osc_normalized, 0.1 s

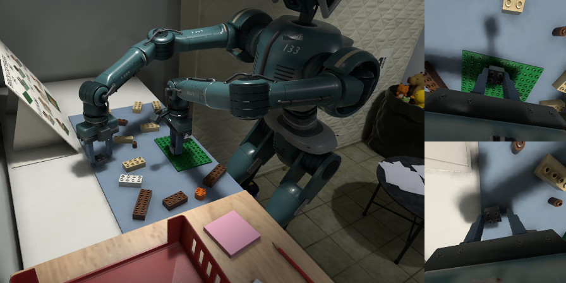R 608 -155 37, -1 -1 -100, -96 -27 1, 49. L 382 -90 46, 0 0 -100, -1 -100 0, 30. Base. Camera 795 682 659, -49 -68 -55, -85 52 11

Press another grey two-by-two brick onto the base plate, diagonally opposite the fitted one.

[0.001, 0.000, -0.017, 0.000, 0.000, 0.000, 0.10, -0.001, -0.001, -0.021, -0.003, -0.008, 0.000, 1.00, 0.000, 0.000, 0.000]
